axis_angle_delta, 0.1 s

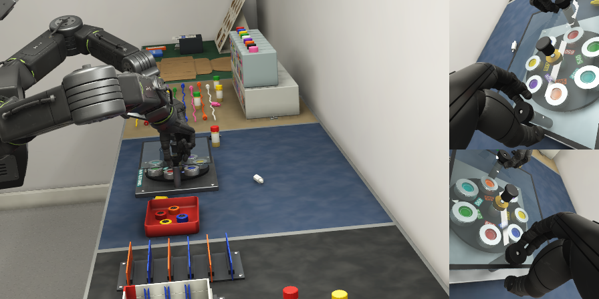R 456 -93 83, 0 0 -100, 71 71 0, 36, tips 12 15 104, 20 64 106, 5 64 106, -8 34 56, -18 33 50. L 480 115 83, 0 0 -100, -64 77 0, 36, tips 13 -15 105, 20 -64 105, 5 -64 106, -8 -34 55, -18 -33 50. Base. Camera 201 -1726 604, 21 93 -29, 97 -24 -7

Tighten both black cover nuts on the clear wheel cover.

right position: 0.0 -1.4 0.0; rotation: -0.98 -0.20 -0.08 0.1; thumb: 0.0 0.0 0.0; index: 0.0 0.0 0.0; middle: 0.0 0.0 0.0; ring: 0.0 0.0 -0.1; little: 0.0 0.0 -0.1
left position: -1.4 0.1 -0.1; rotation: 0.79 0.54 -0.27 0.1; gripper: 3.7; thumb: 0.0 0.0 0.0; index: 0.0 0.0 0.0; middle: 0.0 0.1 0.0; ring: 0.0 0.0 -0.1; little: 0.0 0.0 0.0
base: 0.0 0.0 0.0
